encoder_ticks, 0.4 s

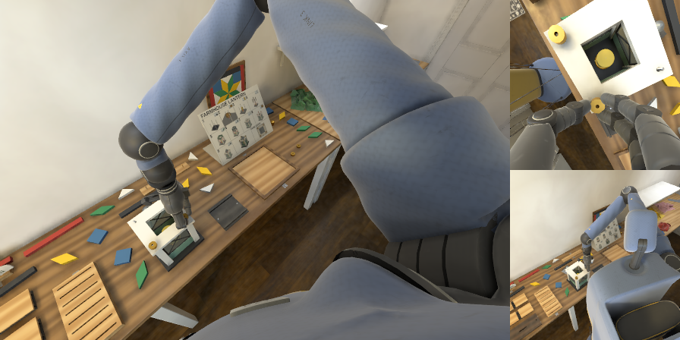R joints 106 8 -125 120 -54 -1 -155, 550 52 217, -1 0 -100, 99 -15 -1, 12, tips 0 -17 176, 15 19 178, -15 16 177. Torso joints 890. Base. Camera 128 -34 901, 58 -26 -77, -40 -91 0
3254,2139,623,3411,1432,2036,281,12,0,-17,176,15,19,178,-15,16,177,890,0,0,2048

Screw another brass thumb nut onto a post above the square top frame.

3254,2139,624,3412,1431,2036,282,1,0,-6,172,15,8,174,-15,7,174,890,0,0,2048
